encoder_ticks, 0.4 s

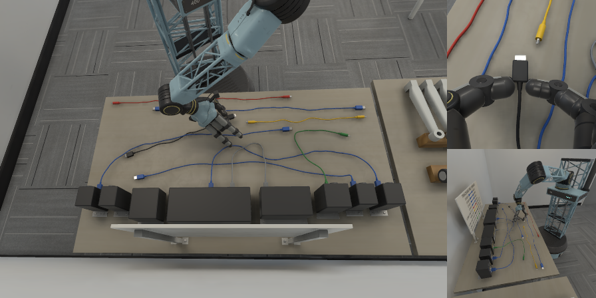R joints -6 77 -52 120 96 92 -99, 521 -154 40, 23 63 -74, 96 -26 8, 12, tips 0 -20 159, 30 106 172, 0 15 161, -30 111 168. Torso joints 569. Base. Camera 992 -383 976, -36 14 -92, 53 85 -7
1985,2925,1461,3414,3145,3098,924,12,0,-20,159,30,106,172,0,15,161,-30,111,168,569,0,0,2048

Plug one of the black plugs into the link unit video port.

1898,2859,1480,3508,3214,3067,983,0,0,-11,154,30,101,174,0,2,153,-30,99,175,569,0,0,2048
